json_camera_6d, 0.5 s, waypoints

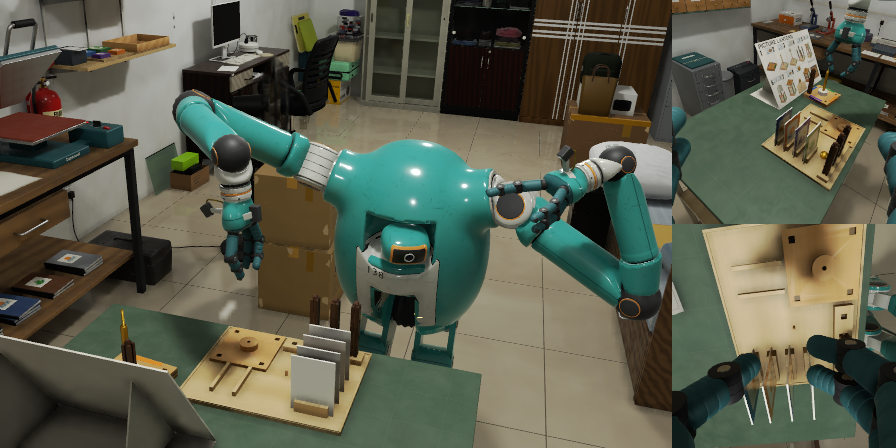R -181 86 1309, 6 93 37, 33 -37 87, 31, tips 0 -25 145, 12 24 147, -12 23 146. L 342 -34 1250, -91 36 -20, -35 -41 84, 126, tips 0 75 145, 12 -74 147, -12 -74 147. Base. Camera 873, 4 -91 -40
{"right": {"position": [-0.181, 0.086, 1.309], "rotation": [-0.942, -0.066, 0.331, 0.331, -0.365, 0.870], "gripper": 0.031, "thumb": [0.000, -0.025, 0.145], "index": [0.012, 0.024, 0.147], "middle": [-0.012, 0.023, 0.146]}, "left": {"position": [0.342, -0.034, 1.250], "rotation": [-0.226, -0.835, -0.502, -0.346, -0.413, 0.843], "gripper": 0.126, "thumb": [0.000, 0.075, 0.145], "index": [0.012, -0.074, 0.147], "middle": [-0.012, -0.074, 0.147]}, "base": [0.000, 0.000, 0.000]}

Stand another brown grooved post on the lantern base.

{"right": {"position": [-0.074, 0.068, 1.368], "rotation": [-0.805, 0.406, 0.433, 0.283, -0.379, 0.881], "gripper": 0.031, "thumb": [0.000, -0.025, 0.145], "index": [0.012, 0.024, 0.146], "middle": [-0.012, 0.023, 0.146]}, "left": {"position": [0.342, -0.034, 1.250], "rotation": [-0.226, -0.835, -0.501, -0.347, -0.412, 0.843], "gripper": 0.126, "thumb": [0.000, 0.075, 0.145], "index": [0.012, -0.074, 0.147], "middle": [-0.012, -0.074, 0.147]}, "base": [0.000, 0.000, 0.000]}
